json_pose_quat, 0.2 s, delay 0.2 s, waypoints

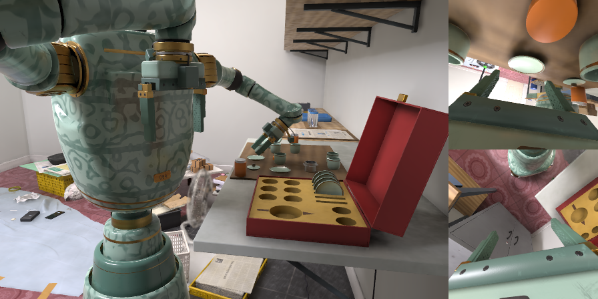R 384 -156 260, 0 0 -100, 0 100 0, 110. L 101 555 54, -51 -49 -71, 69 -72 0, 94. Base. Camera 823 -562 362, -61 76 -23, 78 63 1
{"right": {"position": [0.384, -0.156, 0.260], "rotation": [0.000, 0.000, -1.000, 0.001], "gripper": 0.110}, "left": {"position": [0.101, 0.555, 0.054], "rotation": [0.142, 0.859, 0.344, -0.352], "gripper": 0.094}, "base": [0.000, 0.000, 0.000]}

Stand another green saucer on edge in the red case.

{"right": {"position": [0.384, -0.155, 0.259], "rotation": [0.000, 0.000, -1.000, 0.000]}, "left": {"position": [0.103, 0.556, 0.044], "rotation": [0.138, 0.862, 0.339, -0.351]}, "base": [0.000, 0.000, -0.001]}
